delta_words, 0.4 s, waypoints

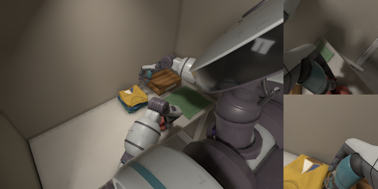R -3 793 991, -34 91 -23, -66 -6 75, 7, tips 21 38 154, 23 78 155, 9 54 93. L 162 842 673, -10 96 25, -89 2 -45, 0, tips 22 -47 152, 25 -68 154, 9 -56 78. Base. Camera 1701, -1 68 73, 100 2 0

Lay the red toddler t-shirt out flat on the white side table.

R right 0 open 1t500500500i500500500m500500500 L right 1 tipaway 0t501490497i501509497m500500500 B500500500
